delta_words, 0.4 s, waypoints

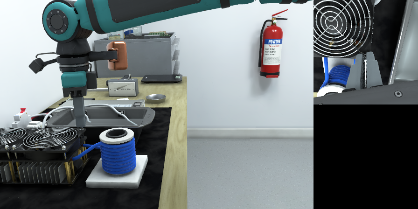R -187 221 610, -1 100 0, -19 0 98, 5. Camera 328, -1 29 96, 100 4 0

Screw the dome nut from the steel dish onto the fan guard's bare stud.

R right 1 ccw 14 tipright 1 open 14
